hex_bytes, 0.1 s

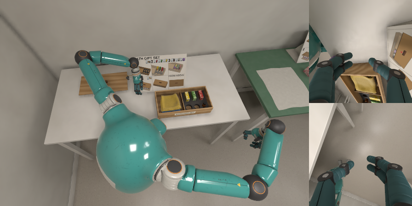R 554 925 270, 0 100 1, 66 1 -75, 30, tips 0 -24 145, 12 23 147, -12 23 147. L -122 966 670, 12 95 -29, 24 26 94, 38, tips 0 28 146, 12 -27 147, -12 -27 147. Base. Camera 1101, -1 86 50, 100 2 0

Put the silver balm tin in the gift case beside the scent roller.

800800800800800800C338008008008008008008008008009528067BC7D07E07DDB24800800800800800800800800800800800800
